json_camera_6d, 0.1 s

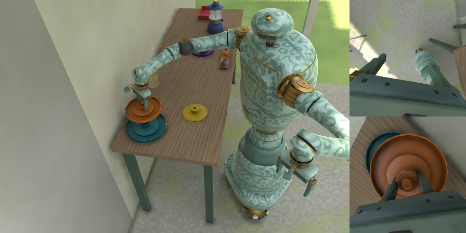R -186 -64 1669, -3 77 64, -64 -50 58, 50. L 415 227 1026, 10 70 71, -56 -55 62, 110. Base. Camera 1246, -10 -70 -71
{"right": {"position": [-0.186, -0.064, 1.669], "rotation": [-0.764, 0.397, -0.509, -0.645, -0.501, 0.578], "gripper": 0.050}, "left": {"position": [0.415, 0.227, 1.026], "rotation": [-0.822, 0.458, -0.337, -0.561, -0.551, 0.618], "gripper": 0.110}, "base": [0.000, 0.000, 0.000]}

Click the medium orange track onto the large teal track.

{"right": {"position": [-0.191, -0.059, 1.667], "rotation": [-0.752, 0.403, -0.521, -0.659, -0.497, 0.565], "gripper": 0.040}, "left": {"position": [0.415, 0.227, 1.026], "rotation": [-0.823, 0.458, -0.338, -0.561, -0.552, 0.617], "gripper": 0.110}, "base": [0.000, 0.000, 0.000]}
